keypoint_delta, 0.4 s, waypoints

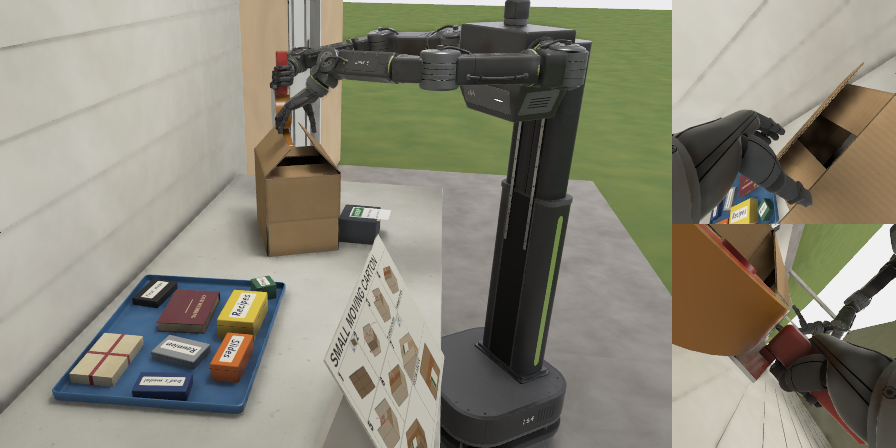R -203 332 1868, -77 5 -63, 63 15 -76, 0, tips 30 54 86, 16 27 65, 5 25 64, -7 22 63, -19 25 64. L -100 411 1602, 0 100 1, 100 0 4, 78, tips 12 6 104, 17 -84 105, 4 -85 105, -11 -85 102, -23 -82 89. Base. Camera 746, 1 40 92, 100 -1 0

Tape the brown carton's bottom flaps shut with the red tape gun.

R501499498497501504503502498t498513490i501510480m500514482r499512476l500509473 L500500500495500500504499500m500500500r500500500l500498499 B500500500
